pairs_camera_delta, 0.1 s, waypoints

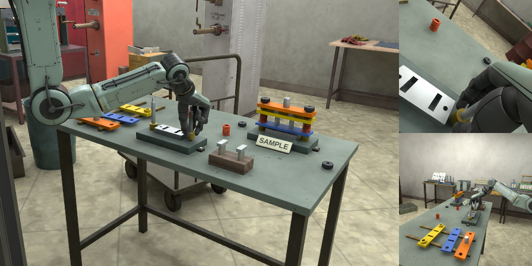R -29 -7 1256, -4 93 36, 55 -28 78, 19, tips 20 36 148, 31 74 150, 8 74 149, -13 51 67. Base. Camera 507, 4 -93 -36

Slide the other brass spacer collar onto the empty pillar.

position x=+0 y=+8 z=+3 rotation rx=+0.1 ry=+0.3 rz=-0.5 grip=-15 thumb thumb_x=+0 thumb_y=+6 thumb_z=-1 index index_x=-1 index_y=-3 index_z=-1 middle middle_x=+0 middle_y=-3 middle_z=-1 ring ring_x=+0 ring_y=+0 ring_z=+0 | base forward=+0 left=+0 turn_left=+0.0
